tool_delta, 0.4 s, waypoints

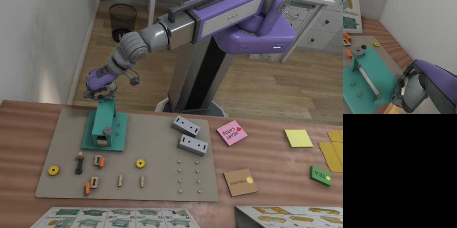R -128 652 498, 2 100 0, -95 2 -32, 2, tips 18 31 104, 18 64 105, 7 32 75, -8 28 68, -17 30 59. Base. Camera 766, 14 81 58, 98 -18 0

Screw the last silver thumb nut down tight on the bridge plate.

R502499501499500606498t500506497i501492497m500500496r500499497l500501499 B500500500
